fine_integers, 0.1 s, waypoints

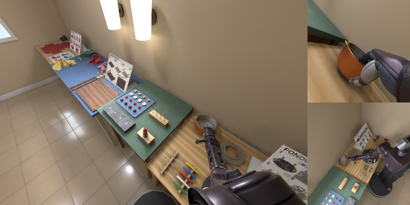R 405 -505 61, 34 -25 -91, 73 -54 42, 45, tips 13 10 105, 18 68 105, 3 68 105, -10 68 102, -23 70 91. Base. Head -17 47. Camera 126 -27 823, 65 -20 -73, -29 -96 0
40517,-50546,6140,24441,12339,2753,4507,1280,1032,10459,1767,6796,10532,340,6802,10500,-1031,6847,10220,-2327,7036,9136,0,0,0,-2994,8214

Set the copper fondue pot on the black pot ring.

40416,-50422,6189,24443,12343,2751,4395,1290,1020,10457,1765,6813,10533,340,6734,10500,-1035,6896,10218,-2340,7078,9133,15,25,1,-2920,8235
